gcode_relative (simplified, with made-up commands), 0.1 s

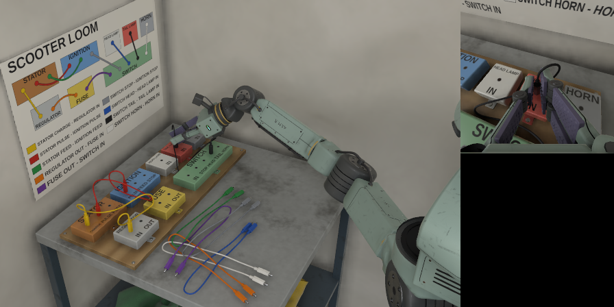R 1022 -204 71, 72 42 -55, 51 -86 1, 9. Base. Camera 67 708 892, 53 -64 -56, -77 -64 -1

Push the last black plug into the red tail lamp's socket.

G91 G1 X0.6 Y0.5 Z8.4 A0.0 B0.0 C0.0 S0.0
